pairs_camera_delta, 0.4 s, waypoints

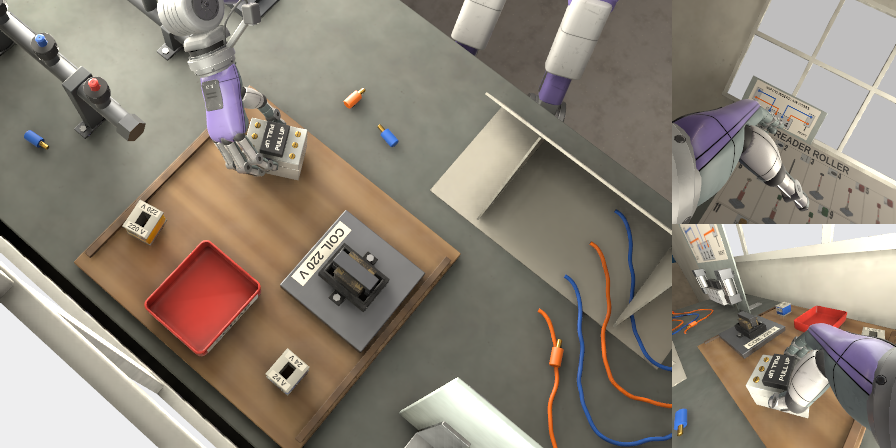R -91 -117 1146, 58 39 71, -21 92 -32, 51, tips 14 14 124, 20 80 125, 4 81 125, -13 81 122. L 551 -72 950, -97 14 22, 3 -77 64, 96, tips 15 12 123, 21 -106 124, 4 -106 125, -13 -107 122. Base. Camera 1125, 5 -30 -95

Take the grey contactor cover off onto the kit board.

R: position x=+0 y=+2 z=+5 rotation rx=+0.1 ry=-0.1 rz=+0.2 grip=-15 thumb thumb_x=+1 thumb_y=+15 thumb_z=-4 index index_x=+0 index_y=-9 index_z=-2 middle middle_x=+0 middle_y=-5 middle_z=-1 ring ring_x=+1 ring_y=-3 ring_z=-1 | L: position x=+0 y=+0 z=+0 | base forward=+0 left=+0 turn_left=+0.0
